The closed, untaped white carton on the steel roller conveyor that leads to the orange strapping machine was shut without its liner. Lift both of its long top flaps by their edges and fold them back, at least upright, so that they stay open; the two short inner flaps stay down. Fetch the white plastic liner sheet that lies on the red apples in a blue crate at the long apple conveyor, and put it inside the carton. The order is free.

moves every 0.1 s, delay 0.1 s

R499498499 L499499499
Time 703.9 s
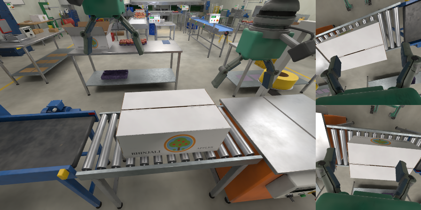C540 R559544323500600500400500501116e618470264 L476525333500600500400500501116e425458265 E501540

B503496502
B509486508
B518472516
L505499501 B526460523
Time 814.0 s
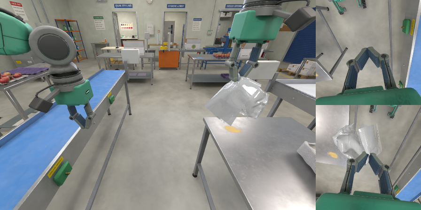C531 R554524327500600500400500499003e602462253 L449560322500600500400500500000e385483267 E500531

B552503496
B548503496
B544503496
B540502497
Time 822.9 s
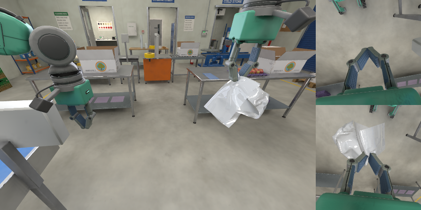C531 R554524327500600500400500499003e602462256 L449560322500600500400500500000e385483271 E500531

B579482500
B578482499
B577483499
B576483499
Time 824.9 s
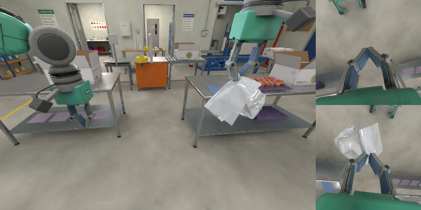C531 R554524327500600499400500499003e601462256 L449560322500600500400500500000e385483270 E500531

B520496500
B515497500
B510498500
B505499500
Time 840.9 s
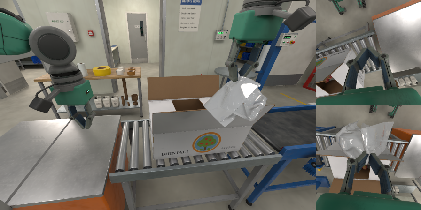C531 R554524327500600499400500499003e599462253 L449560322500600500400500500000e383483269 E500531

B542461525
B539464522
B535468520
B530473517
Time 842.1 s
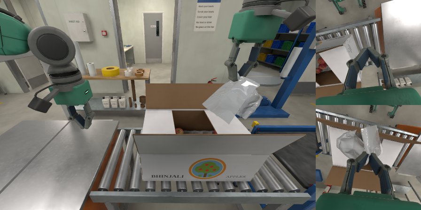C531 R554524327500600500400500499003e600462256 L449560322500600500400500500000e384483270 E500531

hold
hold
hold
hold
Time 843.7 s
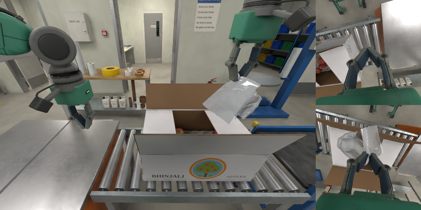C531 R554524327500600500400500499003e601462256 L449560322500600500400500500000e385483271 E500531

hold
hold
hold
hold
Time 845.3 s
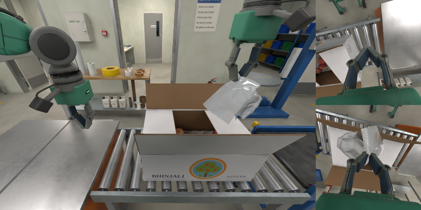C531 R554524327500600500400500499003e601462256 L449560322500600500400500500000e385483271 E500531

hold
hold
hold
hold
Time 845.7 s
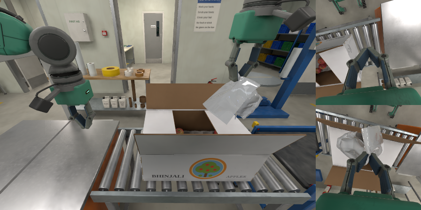C531 R554524327500600500400500499003e601462256 L449560322500600500400500500000e385483271 E500531

hold
hold
hold
hold
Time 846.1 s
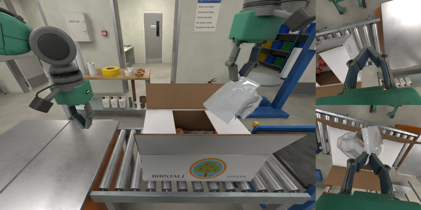C531 R554524327500600500400500499003e601462256 L449560322500600500400500500000e385483271 E500531

hold
hold
hold
hold
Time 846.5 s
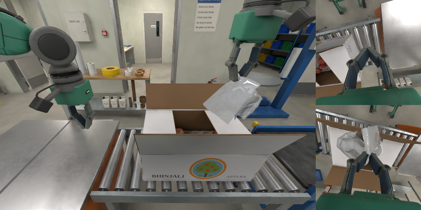C531 R554524327500600500400500499003e601462256 L449560322500600500400500500000e385483271 E500531

hold
hold
hold
hold
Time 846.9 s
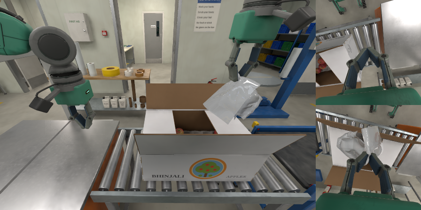C531 R554524327500600500400500499003e601462256 L449560322500600500400500500000e385483271 E500531

hold
hold
hold
hold
hold
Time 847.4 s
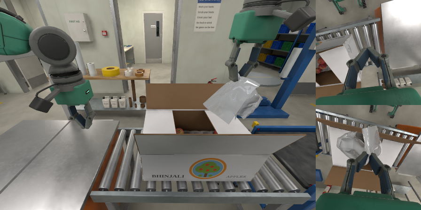C531 R554524327500600500400500499003e601462256 L449560322500600500400500500000e385483271 E500531

hold
hold
hold
hold
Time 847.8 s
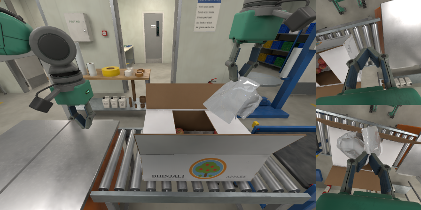C531 R554524327500600500400500499003e601462256 L449560322500600500400500500000e385483271 E500531

hold
hold
hold
hold
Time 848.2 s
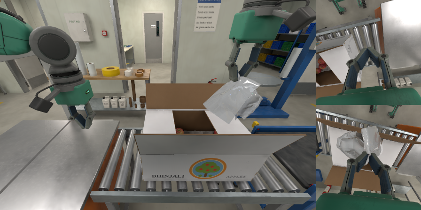C531 R554524327500600500400500499003e601462256 L449560322500600500400500500000e385483271 E500531

hold
hold
hold
hold
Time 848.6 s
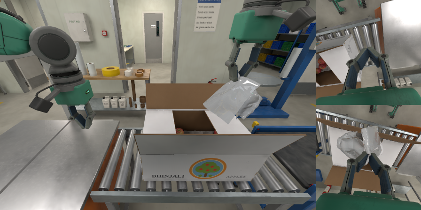C531 R554524327500600500400500499003e601462256 L449560322500600500400500500000e385483271 E500531

hold
hold
hold
hold
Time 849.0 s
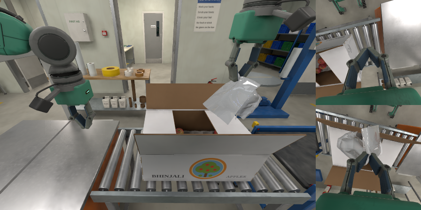C531 R554524327500600500400500499003e601462256 L449560322500600500400500500000e385483271 E500531

R500499502
R497501521
R494503543
R492505557
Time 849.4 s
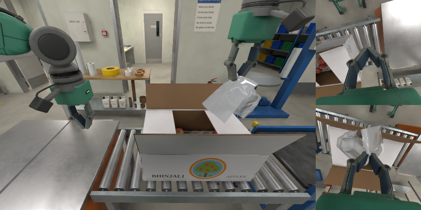C531 R554524330500600500400500499003e600462259 L449560322500600500400500500000e385483271 E500531

R491506559501501500500
R492510555
R492516551e476533546
R494529543
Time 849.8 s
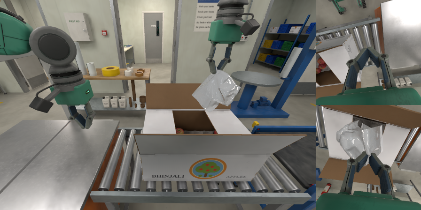C531 R550528353500600499400500500003e588471277 L449560322500600500400500500000e385483270 E500531

R496541536
R498550523
R499554511
R501557502
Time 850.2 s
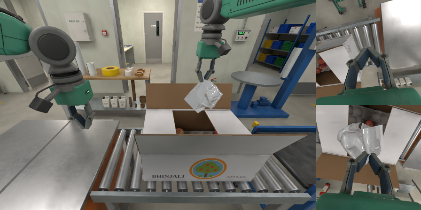C531 R547543369500600499400500500003e582483290 L449560322500600500400500500000e385483270 E500531

R502557499e505519514
R502557498e504521515
R501558498e501523516
R501557498e498524516
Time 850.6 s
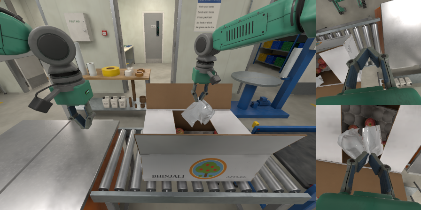C531 R547567370500600500400500500003e584489296 L449560322500600500400500500000e385483270 E500531

R501556498e497526517
R501556499e496529517
R501556499e495531517
R501552498e495530516
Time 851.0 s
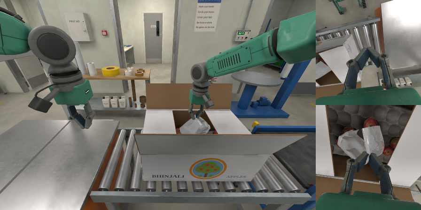C531 R547591370500600500400500500003e583499302 L449560322500600500400500500000e385483270 E500531

R501546498e495529514
R501542499e495529512
R501541499e494530512
R501539499e494530511
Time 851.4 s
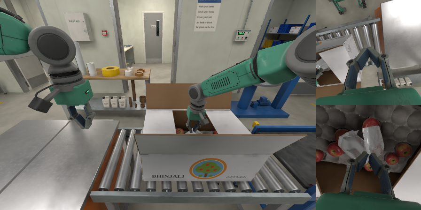C531 R547611370500600500400500500003e581509307 L449560322500600500400500500000e385483270 E500531

R501536498e495528509
R501523498
R501508499
hold
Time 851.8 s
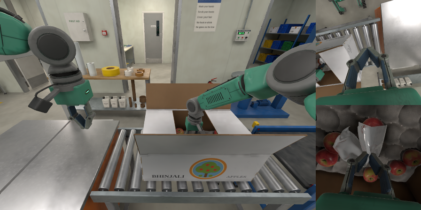C531 R547626369500600500400500500003e579519310 L449560321500600500400500500000e385483270 E500531

hold
hold
hold
hold
R500498499500500500540
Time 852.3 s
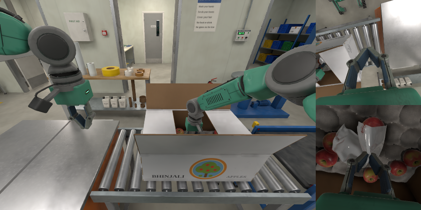C531 R547626370500600500400500500003e579519310 L449560321500600500400500500000e385483270 E500531

R500498499500500500540
R500499498500500500540
R501499498500500500540
R501498499500500500528
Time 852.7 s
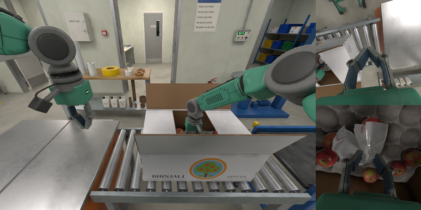C531 R547626369500600500400500500041e579519310 L449560322500600500400500500000e385483270 E500531

R501498499
hold
hold
hold
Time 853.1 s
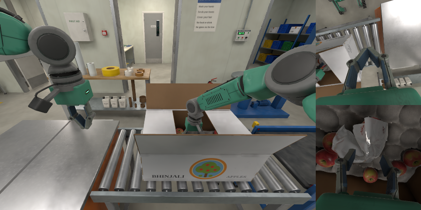C531 R547626370500600500400500500056e579519310 L449560322500600500400500500000e385483270 E500531

hold
R501486499
R501464499
R501446499
R501441498
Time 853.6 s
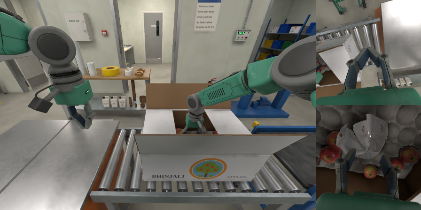C531 R547617369500600500400500500056e580515308 L449560321500600500400500500000e385483270 E500531

R501442498e507473488
R501441499e507476488
R501442499
R501442499
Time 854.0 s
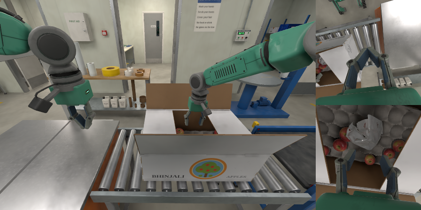C531 R547594369500600500400500500056e583501303 L449560322500600500400500500000e385483270 E500531

R501442499
R501442499
R501443495
R501444489e504481486
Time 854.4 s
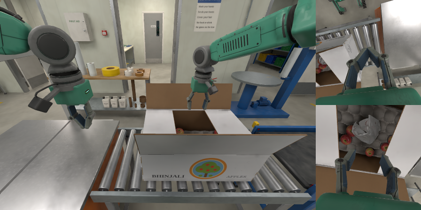C531 R547571370500600500400500500056e583491297 L449560322500600500400500500000e385483270 E500531

R501448478
R501456466
R501463456
R501467451
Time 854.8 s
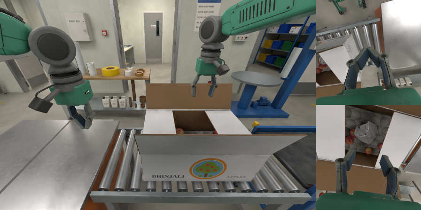C531 R547551360500600500400500500056e586480287 L449560322500600500400500500000e385483270 E500531

R501476460
R501488478
hold
hold
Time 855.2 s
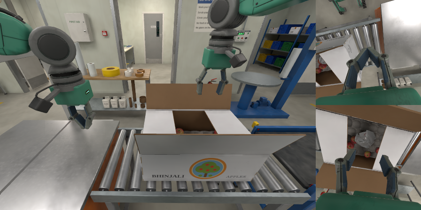C531 R547543347500600501400500500056e591470276 L449560322500600500400500500000e385483271 E500531

hold
hold
hold
hold
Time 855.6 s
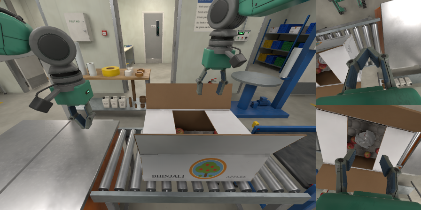C531 R547544347500600500400500500056e591470276 L449560322500600500400500500000e385483270 E500531

R501499498
hold
hold
hold
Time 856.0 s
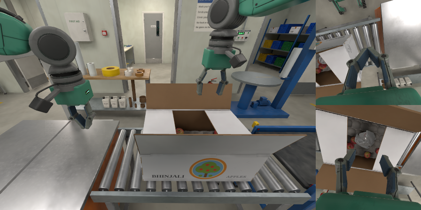C531 R547544347500600500400500500056e591470276 L449560322500600500400500500000e385483270 E500531

hold
hold
hold
hold
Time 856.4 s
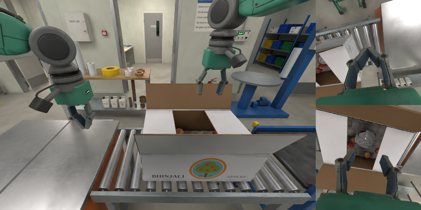C531 R547544347500600500400500500056e591470276 L449560322500600500400500500000e385483270 E500531

hold
hold
hold
hold
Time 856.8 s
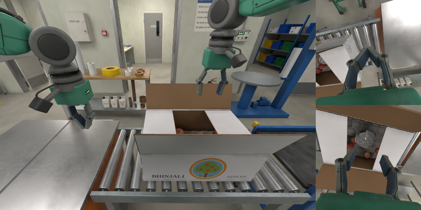C531 R547544347500600500400500500056e591470276 L449560322500600500400500500000e385483270 E500531

done
